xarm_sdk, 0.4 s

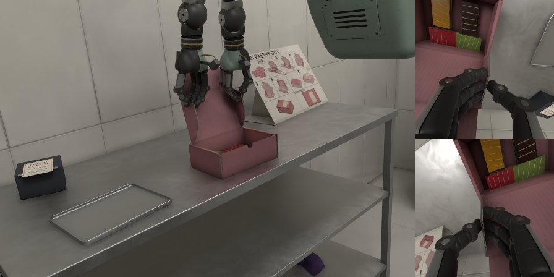R 561 -73 986, 16 -13 -98, 31 95 -7, 0, tips 0 -10 145, 23 5 146, 0 6 146, -23 6 147. L 566 107 1003, 17 5 -98, -10 99 4, 2, tips 0 12 145, 23 -5 146, 0 -7 146, -23 -10 147. Base. Camera -317 743 1214, 76 -59 -29, -63 -77 -10
right.set_servo_cartesian([561.4, -72.7, 985.7, -175.7, 11.0, 162.9])
right.set_gripper_position(0)
right.move_thumb(0.0, -10.0, 144.8)
right.move_index(23.0, 5.0, 146.4)
right.move_middle(0.0, 5.6, 146.3)
right.move_ring(-23.0, 5.8, 146.9)
left.set_servo_cartesian([565.6, 107.0, 1002.8, 177.9, 10.0, -174.8])
left.set_gripper_position(10)
left.move_thumb(0.0, 11.9, 145.3)
left.move_index(23.0, -4.7, 146.0)
left.move_middle(0.0, -7.3, 146.1)
left.move_ring(-23.0, -9.9, 147.0)
base.move(0.0, 0.0, 0.0)

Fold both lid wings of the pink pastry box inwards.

right.set_servo_cartesian([560.9, -72.7, 985.9, -175.7, 11.0, 162.9])
right.move_thumb(0.0, 5.4, 137.2)
right.move_index(23.0, -2.1, 143.0)
right.move_middle(0.0, -1.2, 143.6)
right.move_ring(-23.0, -5.0, 141.9)
left.set_servo_cartesian([555.8, 132.2, 1032.9, 187.3, 0.4, -170.6])
left.set_gripper_position(152)
left.move_thumb(0.0, 23.2, 144.6)
left.move_index(23.0, -20.2, 146.4)
left.move_middle(0.0, -20.6, 146.6)
left.move_ring(-23.0, -21.2, 146.4)
